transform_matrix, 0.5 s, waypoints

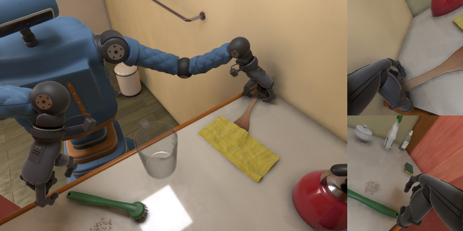R 571 12 109, 0 1 -100, 69 -73 -1, 24, tips 17 19 108, 26 74 109, 6 44 75, -13 40 67. L 430 709 -1, 0 -1 -100, -68 -73 0, 23, tips 18 -19 107, 26 -74 108, 6 -44 75, -13 -40 67. Camera 897 199 602, -64 22 -74, 38 92 -5
right matrix: 0.726 0.688 -0.004 0.571 0.688 -0.726 0.006 0.012 0.002 -0.007 -1.000 0.109; gripper: 0.024; thumb: 0.017 0.019 0.108; index: 0.026 0.074 0.109; middle: 0.006 0.044 0.075; ring: -0.013 0.040 0.067
left matrix: 0.735 -0.678 0.002 0.430 -0.678 -0.735 -0.008 0.709 0.007 0.005 -1.000 -0.001; gripper: 0.023; thumb: 0.018 -0.019 0.107; index: 0.026 -0.074 0.108; middle: 0.006 -0.044 0.075; ring: -0.013 -0.040 0.067

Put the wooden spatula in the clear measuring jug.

right matrix: 0.726 0.688 -0.004 0.571 0.688 -0.726 0.006 0.010 0.002 -0.007 -1.000 0.110; thumb: 0.017 0.019 0.107; index: 0.027 0.074 0.109
left matrix: 0.740 -0.672 0.001 0.429 -0.672 -0.740 0.001 0.708 0.000 -0.001 -1.000 -0.022; gripper: 0.024; thumb: 0.017 -0.018 0.108; index: 0.027 -0.074 0.110
